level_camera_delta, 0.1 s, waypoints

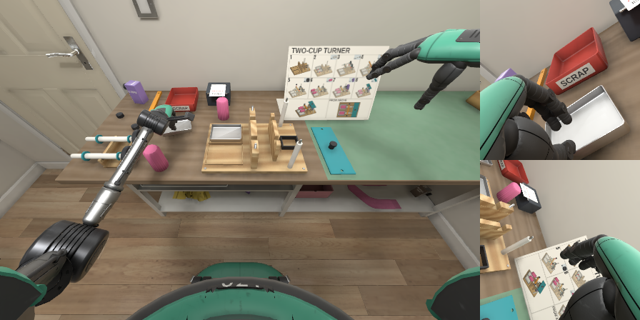R 348 180 346, 6 91 41, -69 -26 67, 96, tips 15 -12 123, 21 106 124, 4 106 125, -13 107 122, -28 104 102. L -279 436 536, -10 93 36, 25 38 -89, 18, tips 15 -30 124, 24 -63 126, 6 -63 125, -10 -40 66, -22 -39 60. Base. Head 0 46. Camera 494, 0 78 62, 100 0 0

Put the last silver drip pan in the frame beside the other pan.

R500500500501500500500t500500500r500500500 L500521500500500500494t501495499i500503499m500502499r500500499l501500499 B500500500 E503497
